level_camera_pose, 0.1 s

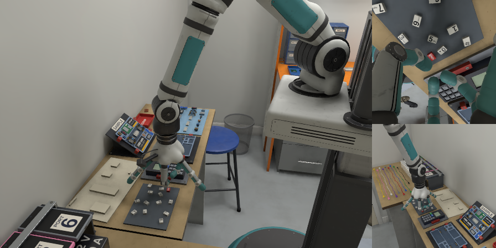R -58 592 729, 0 100 1, 13 -1 99, 19, tips 0 -18 133, 112 -36 129, 10 14 133, -11 14 132, -112 -36 130. Base. Camera 637, 0 47 88, 100 0 0
R486648432500600501513499599019t500500500i500500500m500500500r500500500l500500500 B500500500

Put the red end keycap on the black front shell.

R486648431500600500512500599019i499500500l498499498
